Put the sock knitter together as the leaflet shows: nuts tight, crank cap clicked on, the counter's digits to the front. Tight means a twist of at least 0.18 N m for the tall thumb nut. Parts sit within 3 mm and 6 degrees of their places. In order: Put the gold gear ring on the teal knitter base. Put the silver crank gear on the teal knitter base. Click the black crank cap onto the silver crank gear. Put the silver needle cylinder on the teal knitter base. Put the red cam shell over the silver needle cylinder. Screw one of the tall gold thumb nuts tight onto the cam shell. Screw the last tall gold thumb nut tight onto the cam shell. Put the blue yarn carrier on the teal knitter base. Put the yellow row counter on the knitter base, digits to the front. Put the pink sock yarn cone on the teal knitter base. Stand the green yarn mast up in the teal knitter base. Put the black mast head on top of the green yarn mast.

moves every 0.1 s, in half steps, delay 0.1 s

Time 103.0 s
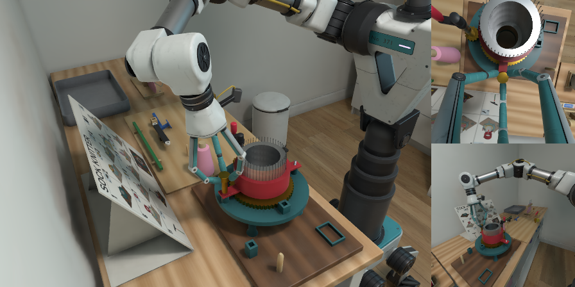C536 R498622388520598510508508401020t500483699i514507699m485508697e500534467

hold
Rt501510497i485495495m509494498
Rt500503499i495498498m503498499
Rt500499500i501500500m499500500
Rt500499500i501501500m499501500
Rt500498500i501501500m499501500
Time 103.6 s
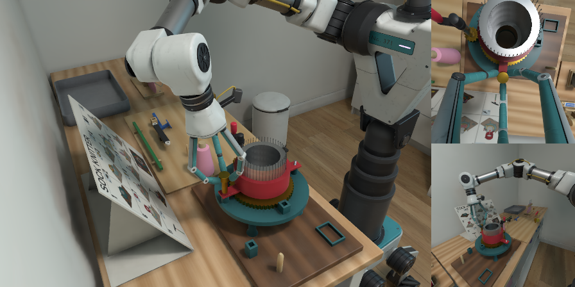C536 R498622388520598510507509401024t500481699i516508699m484509697e500534467

Rt500498500i501501500m498501500
Ri501501500
Rm499500500
Rt500499500i503502500m500500501
R504494499t500498500
R504492499498492499500m500501502
R502492500491456496500m499501501
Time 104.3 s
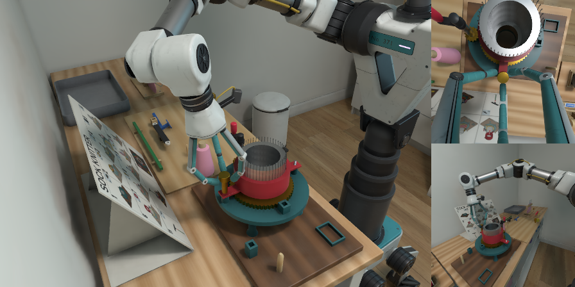C536 R498622388520598510508509401030t500478699i519510700m482510698e500534467

R502496500482414492500i500501500m499501501
R502498500474382488500
R502498501472370486500
R502498500472368486500e487528505
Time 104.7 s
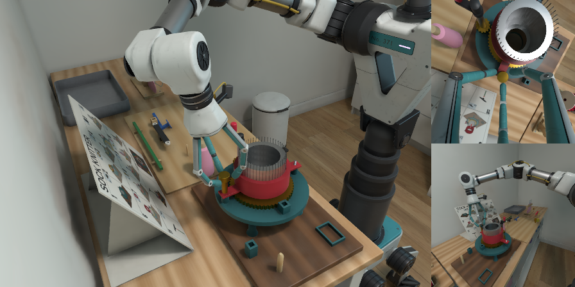C536 R498622387520598509554497416032t500478699i519511700m481511699e498538469

R502498500472368488500
R504498499472368488500
R504498499472366488500
R504498499472366486500
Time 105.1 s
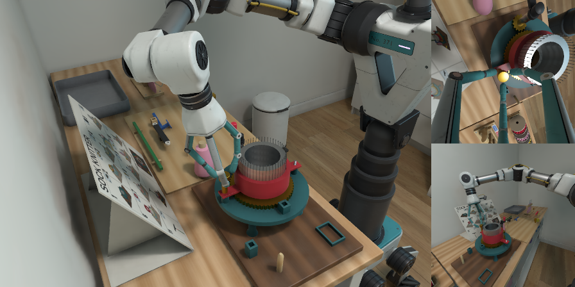C536 R498622387521597509596482481032t500478699i519511700m481511699e496543469

R502498500472366486500
R502498500472368486500
R502498500472368488500
R504498499472368488500e495522495
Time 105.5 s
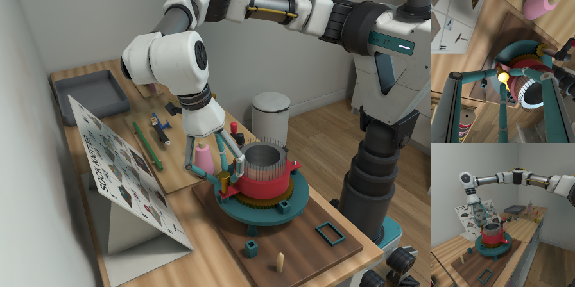C536 R498622388521597510578477558032t500478699i519511700m481511699e494548469

R504498499472366488500
R504498499472366488500
R502496500472366486500
R502498500472366486500
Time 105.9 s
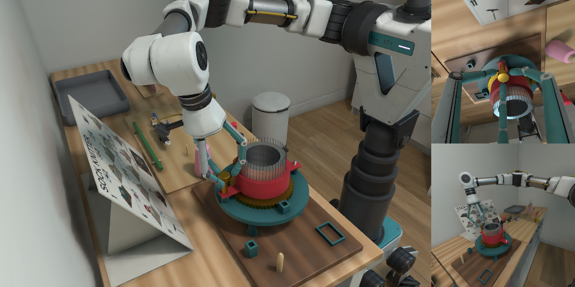C536 R498622387521597510511487599032t500478699i519511700m481511699e494551469

R502498500472366486500e497516497
R504498499472368488500
R504498501472368488500
R504498501472368486500
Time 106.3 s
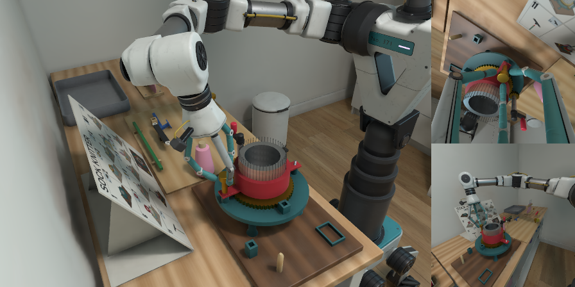C536 R498621387520597511437505577032t500478699i519511700m481511699e493554469

R502498500474366486500
R502498500474366486500
R504498499472366488500
R504498499472368486500
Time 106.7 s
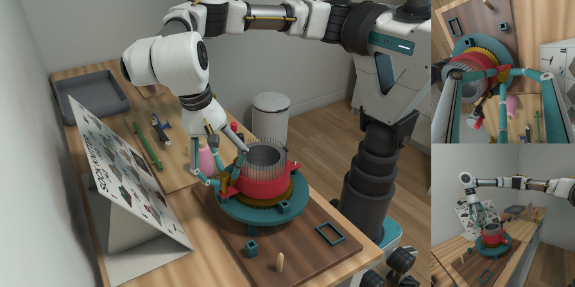C536 R498622388520597511402519508032t500478699i519511700m481511699e492558468

R504498499472368486500e498514500
R502498500472366486500
R502498500474374488500
R502502501482410492500
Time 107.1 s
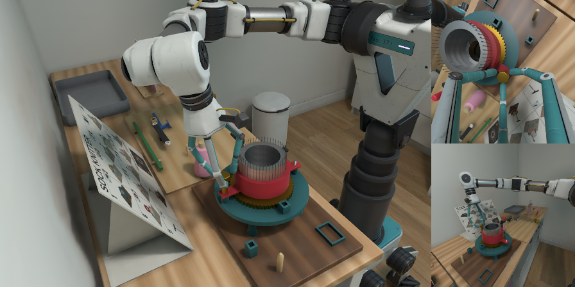C536 R498622387520598510429521433032t500478699i519511700m481511699e492560469

R504504499
R504504499498484499500
hold
hold
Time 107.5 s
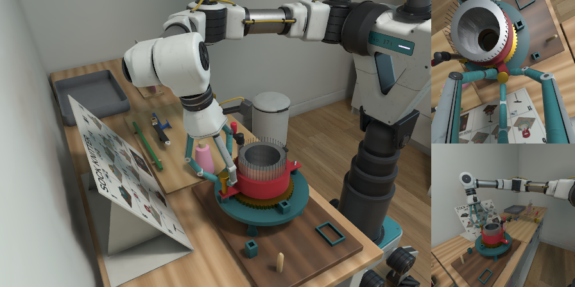C536 R498622388520598510452518414032t500478699i519511700m481511699e492561469

hold
Rt500502500i498498500m502499500
Rt500505500i496497500m504498500
Ri496497500
Rt500505500i495498500m504498500
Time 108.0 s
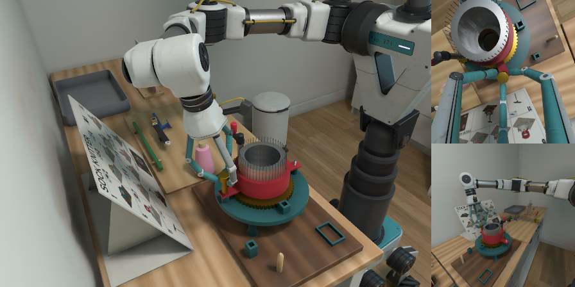C536 R498623388520598510453519414026t500481699i517509700m483510699e492561468

Rt500499500i495498500m499500500
Rt500503499i495498499m504498499
Rt500509497i490494496m511494496
Rt500511497i489493495m513493496
R502498500500508502500i489493495m512493496
R502498500509544504500t500509497
